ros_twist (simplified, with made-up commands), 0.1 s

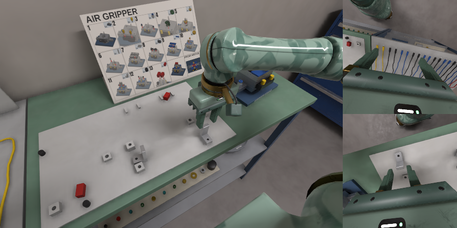R 375 -270 944, 0 0 -100, 2 100 0, 37. L 268 411 1123, 0 0 -100, 0 100 0, 110. Base. Head -29 49. Camera 156 -37 1317, 58 -32 -75, -48 -88 0

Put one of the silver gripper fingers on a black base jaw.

right_twist: {linear: {x: -0.006, y: 0.007, z: -0.065}, angular: {x: 0.00, y: 0.00, z: 0.00}}
right_gripper: {position: 0.037}
left_twist: {linear: {x: 0.000, y: 0.000, z: 0.000}, angular: {x: 0.00, y: 0.00, z: 0.00}}
left_gripper: {position: 0.110}
cmd_vel: {linear: {x: 0.000, y: 0.000}, angular: {z: 0.00}}
head: {pan: 0.00, tilt: 0.00}
